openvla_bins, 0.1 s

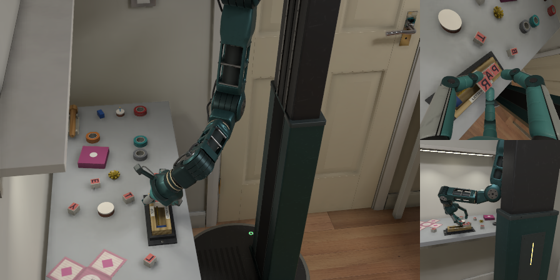R -144 160 1682, -24 29 93, 83 -43 35, 36, tips 0 -24 153, 28 16 152, -20 12 153. Base. Camera 1258, 3 -78 -62

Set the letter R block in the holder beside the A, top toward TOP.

128 129 129 128 128 128 37 128 128 128 128 128 128 128 128 128 128 128 128
